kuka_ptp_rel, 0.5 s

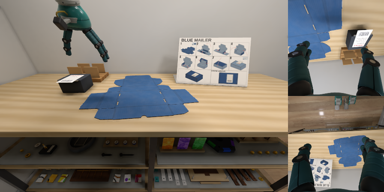R joints 107 60 -49 107 120 -115 -8, 342 -145 407, 1 0 -100, 0 100 0, 126, tips 0 -75 146, 12 74 147, -12 74 147. L joints 95 55 -78 81 80 -79 -46, 614 226 200, 33 10 -94, 4 99 12, 126, tips 0 75 145, 12 -74 147, -12 -74 147. Torso joints 485. Base. Head 0 30. Camera 199 0 246, 87 0 -50, 0 -100 0

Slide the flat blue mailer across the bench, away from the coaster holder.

R: PTP_REL {A1 0.05, A2 0.01, A3 0.02, A4 0.02, A5 0.03, A6 -0.01, A7 0.04}
L: PTP_REL {A1 -1.18, A2 -6.29, A3 3.46, A4 -11.66, A5 9.40, A6 -8.66, A7 -4.36}
